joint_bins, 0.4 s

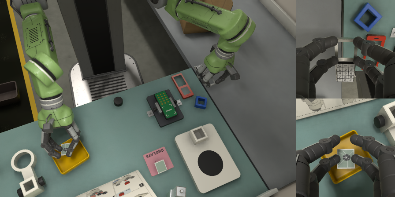R joints -4 -29 62 65 12 -71 123, 581 -192 80, 61 -8 -79, -13 -99 0, 14, tips 18 -15 147, 18 15 147, -18 17 147, -18 -17 147. L joints 21 -8 47 71 55 -142 131, 462 344 85, 0 0 -100, 12 -99 0, 22, tips 18 18 145, 18 -20 146, -18 -20 146, -18 21 146. Torso joints 706. Base. Camera 843 -41 792, -45 18 -88, 29 96 5

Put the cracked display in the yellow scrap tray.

128 134 121 122 124 137 127 29 128 128 128 128 128 128 128 126 127 128 130 126 128 128 128 128 128 128 128 15 128 128 128 128 128 128 128 128 128 128 128 128 128 128 128 128
